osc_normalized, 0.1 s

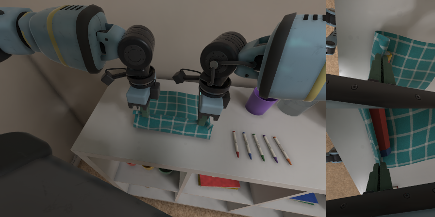R 488 21 847, -5 -1 -100, 98 21 -5, 2. L 451 190 846, -5 -1 -100, 98 21 -5, 2. Base. Camera 214 30 1205, 59 25 -77, 39 -92 0

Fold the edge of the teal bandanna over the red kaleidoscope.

[0.071, 0.015, -0.069, -0.010, 0.052, 0.000, 1.00, 0.075, 0.019, -0.065, -0.007, 0.045, 0.000, 1.00, 0.000, 0.000, 0.000]
